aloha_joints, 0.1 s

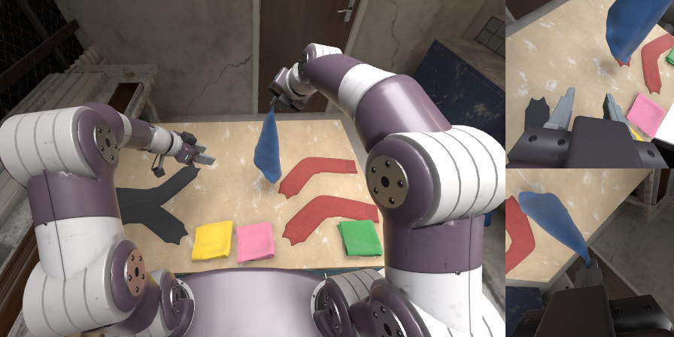R joints -11 -11 43 70 13 40 -148, 543 -67 1226, 58 25 -77, 31 81 50, 3. L joints 14 3 37 96 61 44 -113, 487 153 1066, 39 -53 -76, -81 -59 0, 50. Torso joints 727. Base. Head 0 52. Camera 17 0 1596, 62 0 -79, 0 -100 0
[0.237, 0.051, 0.654, 1.672, 1.058, 0.768, -1.970, 0.53, -0.184, -0.183, 0.743, 1.222, 0.221, 0.692, -2.590, 0.03, 0.727, 0.000, 0.000, 0.000, -0.001, 0.906]

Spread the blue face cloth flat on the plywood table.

[0.237, 0.051, 0.655, 1.672, 1.058, 0.768, -1.970, 0.53, -0.184, -0.183, 0.743, 1.222, 0.222, 0.693, -2.591, 0.00, 0.727, 0.000, 0.000, 0.000, -0.001, 0.906]
